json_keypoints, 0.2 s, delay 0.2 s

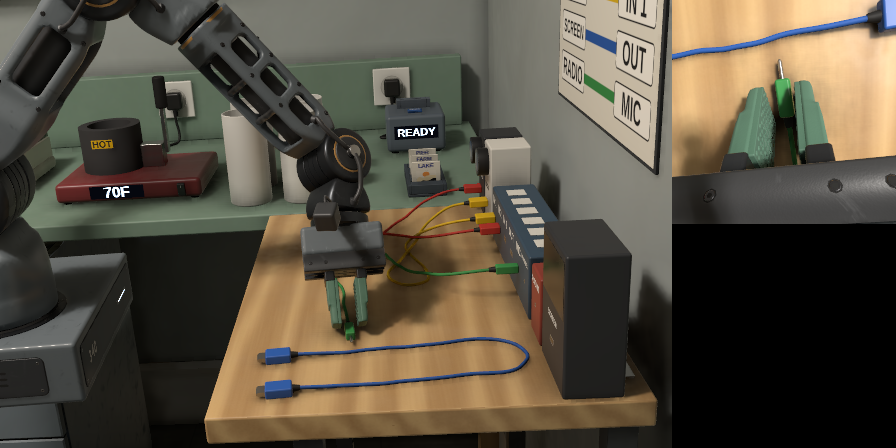R 504 -117 21, 2 -57 -82, -100 -4 0, 19. Camera 486 -998 442, 1 94 -33, 100 -4 -7
{"arm": {"points": [501.8, -48.8, 119.4, 523.5, -116.3, 20.7, 485.0, -117.7, 20.7]}}

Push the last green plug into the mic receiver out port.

{"arm": {"points": [501.8, -48.8, 119.3, 514.2, -116.6, 20.6, 494.3, -117.4, 20.6]}}
